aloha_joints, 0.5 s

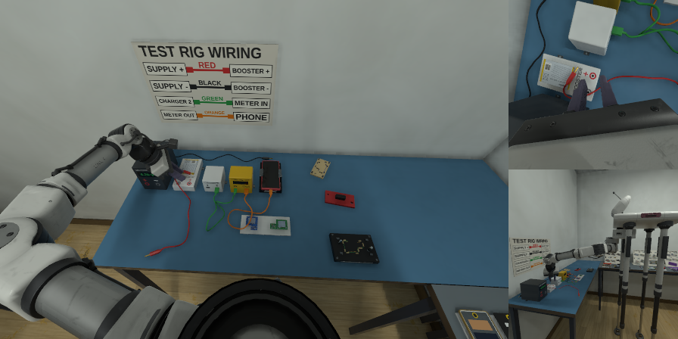R joints -79 93 103 80 -120 -67 70, 737 295 95, 20 -39 -90, -89 -47 0, 24. Torso joints 680. Base. Camera 250 4 671, 67 3 -74, 5 -100 0
[-1.386, 1.621, 1.801, 1.404, -2.100, -1.167, 1.222, 0.22, 0.680, 0.000, 0.000, 0.000]

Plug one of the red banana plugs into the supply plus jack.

[-1.200, 1.617, 1.788, 1.181, -2.031, -1.374, 1.547, 0.22, 0.681, 0.000, 0.000, 0.000]
